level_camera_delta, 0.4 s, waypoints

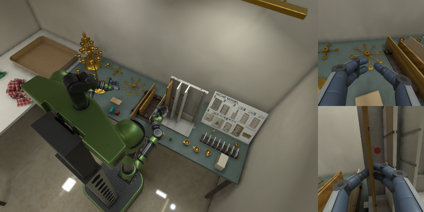R 127 1293 858, 52 -5 86, 86 0 -52, 3, tips 0 -9 144, 12 10 147, -12 11 146. L -253 1303 1074, 62 52 59, 69 -2 -72, 13, tips 0 15 146, 12 -14 146, -12 -14 146. Base. Camera 2276, 5 83 56, 100 -6 0

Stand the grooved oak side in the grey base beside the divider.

R503500505501500499497t500517492i500479489m500482492 L500500500500500500501t500500500i500500500m500500500 B500500500
